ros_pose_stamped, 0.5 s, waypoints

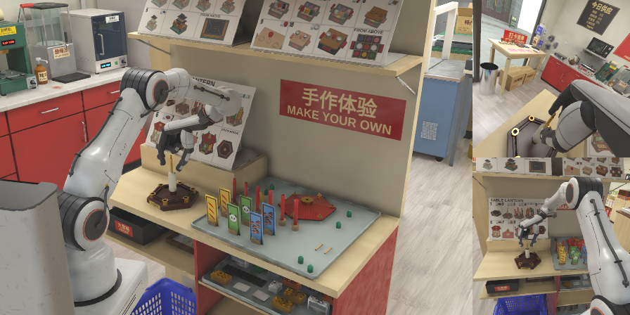R 660 -4 141, -14 20 -97, 18 97 18, 23, tips 21 36 177, 21 98 178, 9 62 105, -14 57 94, -30 55 85. Base. Camera -814 -572 831, 90 21 -39, 22 -97 0
pose: {position: {x: 0.6599, y: -0.0041, z: 0.1407}, orientation: {x: -0.082, y: -0.989, z: -0.097, w: 0.081}}
gripper: {position: 0.0229}
thumb: {thumb_x: 0.0212, thumb_y: 0.0357, thumb_z: 0.1765}
index: {index_x: 0.0212, index_y: 0.0979, index_z: 0.1784}
middle: {middle_x: 0.0090, middle_y: 0.0619, middle_z: 0.1050}
ring: {ring_x: -0.0138, ring_y: 0.0568, ring_z: 0.0940}
little: {little_x: -0.0304, little_y: 0.0552, little_z: 0.0845}
base: {forward: 0.0000, left: 0.0000, turn_left: 0.000}

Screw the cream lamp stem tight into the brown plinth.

pose: {position: {x: 0.6612, y: -0.0016, z: 0.1326}, orientation: {x: 0.070, y: -0.997, z: -0.012, w: 0.041}}
gripper: {position: 0.0227}
thumb: {thumb_x: 0.0210, thumb_y: 0.0356, thumb_z: 0.1765}
index: {index_x: 0.0210, index_y: 0.0971, index_z: 0.1782}
middle: {middle_x: 0.0089, middle_y: 0.0621, middle_z: 0.1054}
ring: {ring_x: -0.0138, ring_y: 0.0569, ring_z: 0.0942}
little: {little_x: -0.0298, little_y: 0.0555, little_z: 0.0843}
base: {forward: -0.0001, left: -0.0001, turn_left: 0.000}
